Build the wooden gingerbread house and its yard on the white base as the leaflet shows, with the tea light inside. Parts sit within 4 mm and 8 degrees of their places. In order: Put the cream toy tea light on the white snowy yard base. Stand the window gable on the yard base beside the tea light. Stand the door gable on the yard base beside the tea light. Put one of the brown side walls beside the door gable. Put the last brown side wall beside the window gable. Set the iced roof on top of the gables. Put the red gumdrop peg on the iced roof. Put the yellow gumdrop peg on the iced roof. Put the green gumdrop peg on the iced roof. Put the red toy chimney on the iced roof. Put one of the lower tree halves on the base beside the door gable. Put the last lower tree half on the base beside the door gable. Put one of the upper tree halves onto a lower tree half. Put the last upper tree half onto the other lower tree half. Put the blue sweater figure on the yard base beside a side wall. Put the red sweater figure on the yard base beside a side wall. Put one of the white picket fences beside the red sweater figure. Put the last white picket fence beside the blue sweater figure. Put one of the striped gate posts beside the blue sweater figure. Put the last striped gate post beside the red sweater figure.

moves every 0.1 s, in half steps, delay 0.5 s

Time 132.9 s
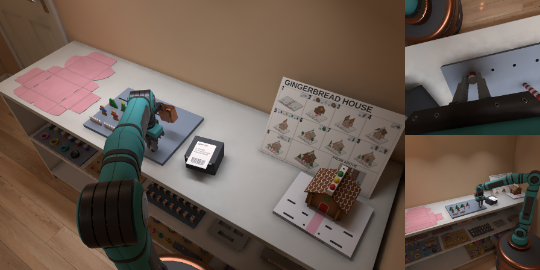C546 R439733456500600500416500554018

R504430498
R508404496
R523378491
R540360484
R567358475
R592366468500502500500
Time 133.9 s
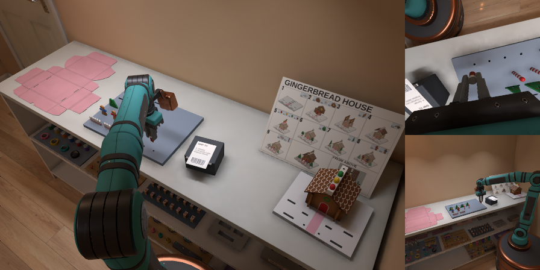C546 R443711455500600500416500554018

R661464444
R663474444499504497500
R666484443
R666492443499504497500
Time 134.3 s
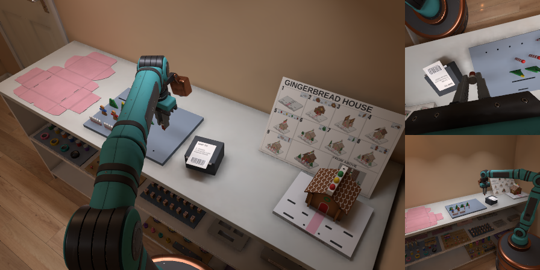C546 R461693448499600501416499555018

R666498443
R666500443
R664500442499502497500
R667500441499504497500
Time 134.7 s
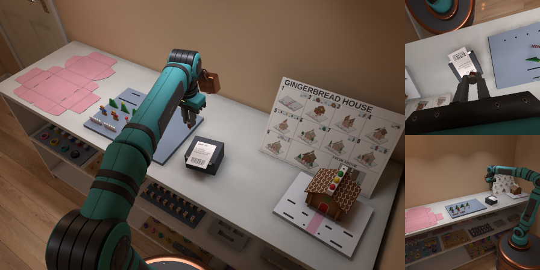C546 R483687441499600500417499556018

R667500441
R667500441498504499500
R666500443
R664502442498504499500
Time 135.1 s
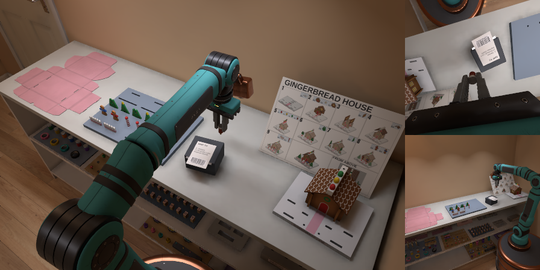C546 R509686432499600501418499558018

R666502443
R666504443499504497500
R666504443
R664506442499504497500
